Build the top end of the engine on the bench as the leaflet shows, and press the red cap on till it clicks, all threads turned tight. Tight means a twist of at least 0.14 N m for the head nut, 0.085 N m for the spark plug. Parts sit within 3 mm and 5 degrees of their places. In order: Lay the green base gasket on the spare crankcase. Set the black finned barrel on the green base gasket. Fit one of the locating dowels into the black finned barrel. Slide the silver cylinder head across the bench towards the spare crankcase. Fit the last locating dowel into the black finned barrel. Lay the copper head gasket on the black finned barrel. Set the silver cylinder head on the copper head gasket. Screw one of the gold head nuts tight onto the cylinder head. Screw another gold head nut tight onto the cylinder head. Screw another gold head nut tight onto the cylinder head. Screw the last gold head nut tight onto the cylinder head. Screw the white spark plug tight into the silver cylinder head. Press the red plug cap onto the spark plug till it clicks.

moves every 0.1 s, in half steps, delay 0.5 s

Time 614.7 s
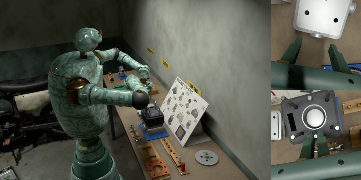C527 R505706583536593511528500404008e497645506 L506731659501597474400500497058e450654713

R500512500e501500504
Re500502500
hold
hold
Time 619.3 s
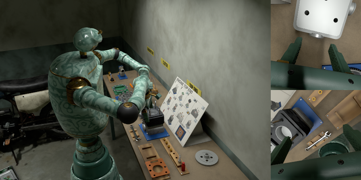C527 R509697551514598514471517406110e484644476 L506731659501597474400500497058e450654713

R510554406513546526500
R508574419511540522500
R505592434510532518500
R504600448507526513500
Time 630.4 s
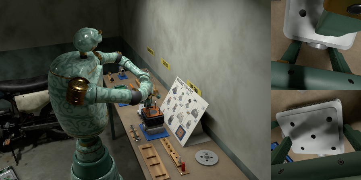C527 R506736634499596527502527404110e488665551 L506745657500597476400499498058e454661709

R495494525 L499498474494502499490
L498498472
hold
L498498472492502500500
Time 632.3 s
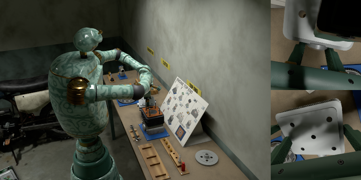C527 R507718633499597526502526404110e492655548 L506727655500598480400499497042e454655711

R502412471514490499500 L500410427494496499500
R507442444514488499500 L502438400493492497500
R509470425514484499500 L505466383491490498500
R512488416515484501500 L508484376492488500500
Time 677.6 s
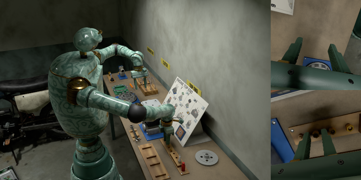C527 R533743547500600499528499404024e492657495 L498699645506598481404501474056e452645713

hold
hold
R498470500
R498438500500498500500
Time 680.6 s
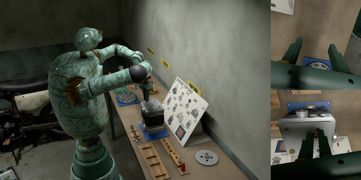C527 R505694592501600500452501588012e496618522 L498699645506598481404501474056e452645713

R500502498500498500500
R498508498500492500500
R498514498500488500500
R498514498500492500500
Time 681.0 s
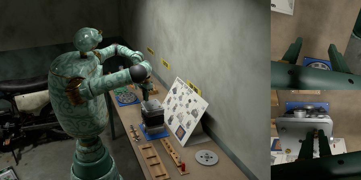C527 R504694592500600500449500586012e496618522 L498699645506598481404501474056e452645713

R498512498
hold
R500502500
hold
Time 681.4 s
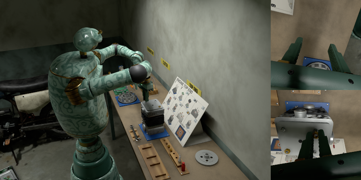C527 R504695592500600500447500585012e496619522 L498699645506598481404501474056e452645713

hold
R500502500500548500500
R500502500500598500500
R500502500500618500500
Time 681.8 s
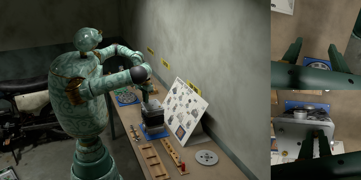C527 R504697592500600500444500583012e496620522 L498699645506598481404501473056e452645713

R500502500500620500500
R500502498500620500500
R500502498500620500500
R500502498498618500500
R500502498500618500500
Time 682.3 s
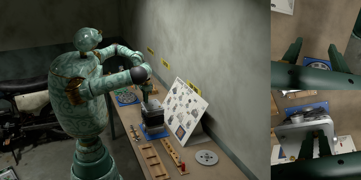C527 R504697592500600500487500599012e496621522 L498699645506598481404501474056e452645713

R500502498500620500500e505526493
R500502498500620500500
R499502496500620500500
R499502496500620500500
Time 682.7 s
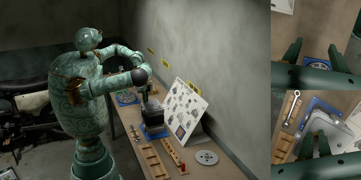C527 R504697592500600500562500579012e497623522 L498699645506598481404501473056e452645713

R497502496498620500500
R497502496498620500500
R497502496500620500500
R497502496500618500500
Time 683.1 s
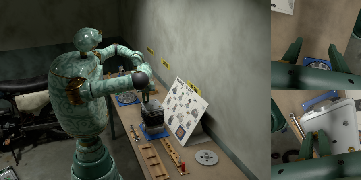C527 R504697592500600500600500501012e498627521 L498699645506598481404501473056e452645713

R497502496500620500500
R498502498500620500500
R498502498498620502500e500534502
R498502498500620502500
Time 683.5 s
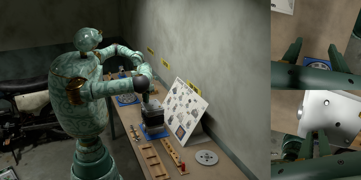C527 R504697592500600500563500422012e498631520 L498699645506598481404501474056e452645713

R498502498500620500500
R498502498500618500500
R498502498500618500500
R498502498500602500512
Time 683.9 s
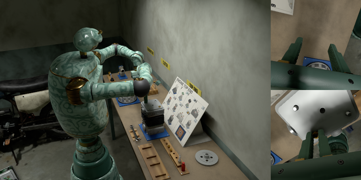C527 R505697592501600500479500402012e498636519 L498699645506598481404501474056e452645713

R498502498500520500500
R498502500500432500500
R500500500500390500500
R500498500500382502500
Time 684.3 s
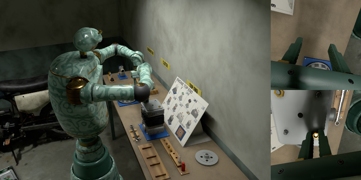C527 R504697592500600500410500456012e498643519 L498699645506598481404501473056e452645713

R500498500500382502500
R498498500500382500500
R498498500500382500500e500478502
R498498500500382500500
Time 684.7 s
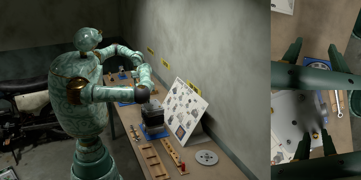C527 R504698592500600500404500471024e498644519 L498699645506598481404501474056e452645713

R500498500500382500500
R500498498500384500500
R500498498500384502500
R500498500500382502500
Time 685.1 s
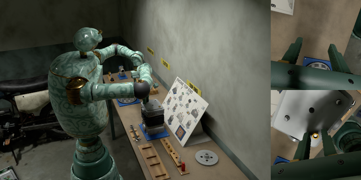C527 R504698592500600500463500407024e498637519 L498699645506598481404501474056e452645713

R498500500500382500500
R498500500500382500500
R498498500500382500500
R500498500500382502496
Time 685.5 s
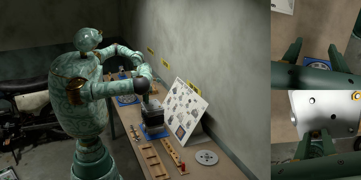C527 R504698592500600499549499413024e498632520 L498699645506598481404501474056e452645713

R500498500500382502500
R500500500500382500500
R498500500502382500500
R498498498500382502500
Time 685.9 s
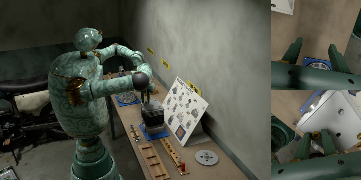C527 R504698592500600499599500485024e498627521 L498699645506598481404501474056e452645713

R500498498500382500500
R500498500500384500500
R500498500500384500500
R500500500500390500500
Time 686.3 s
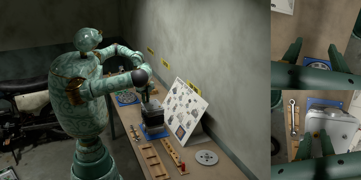C527 R504698592500600500573500568020e497623522 L498699645506598481404501474056e452645713

R498500500500430500500
hold
hold
hold
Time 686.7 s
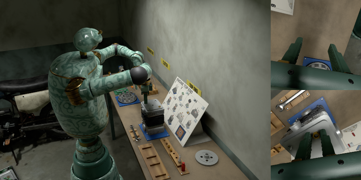C527 R504698592500600500482500598020e496620523 L498699645506598481404501474056e452645713

R500500500500550500480
R500500500500600500487e504514497
R500500500500616500500
R500500498500618500500
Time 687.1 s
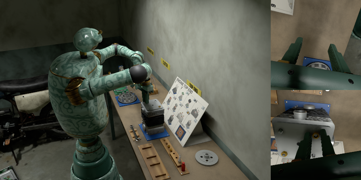C527 R504698592500600500443500582020e496619523 L498699645506598481404501474056e452645713

R500500498500618500500
R500500498500618500500
R500500498500618500500
R500500498500618500500e504518497
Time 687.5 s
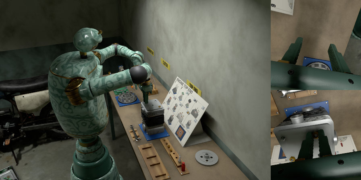C527 R504698592500600500477500597012e496620523 L498699645506598481404501474056e452645713

R500500498500618500500
R500500498500618500500
R500500498498618500500
R498500498498618500500e503524495
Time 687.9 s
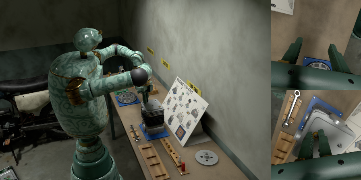C527 R504698592500600500562500578012e497623522 L498699645506598481404501473056e452645713

R498500498500616498500
R498500498500616498500
R498500498500618500500
R498500498500618500500
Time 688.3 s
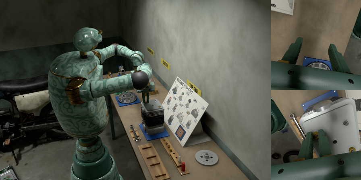C527 R504698592500600500599500489012e498627521 L498699645506598481404501473056e452645713

R498500498500618500500
R498500498500618500500
R498500498500618500500
R498500498500618500500
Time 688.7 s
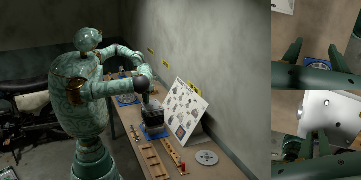C527 R504698592501600500563500422012e498631520 L498699645506598481404501474056e452645713

R498500498500618500500
R498500498500618500500e499538496
R498500498500616500500
R498500498500600500512
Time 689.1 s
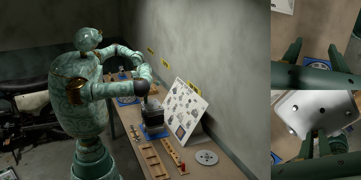C527 R504698592501600500478500402012e498636519 L498699645506598481404501474056e452645713

R498500498502518500500
R500500500502430500500
R500500500500390500500
R498498500500382500500
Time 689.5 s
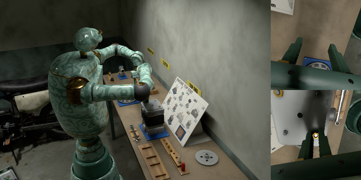C527 R504698592500600499410500457012e498643519 L498699645506598481404501473056e452645713

R498498500500382500500
R500498500500382500500
R500498500500382500500
R500498500500382500500
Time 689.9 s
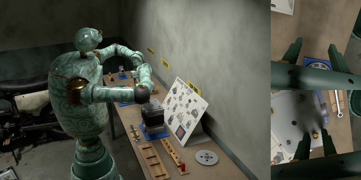C527 R504698592500600500408500461024e498643519 L498699645506598481404501474056e452645713

R498498500500382500500
R498498500500382500500
R500500500500382502500
R500500500500384502500
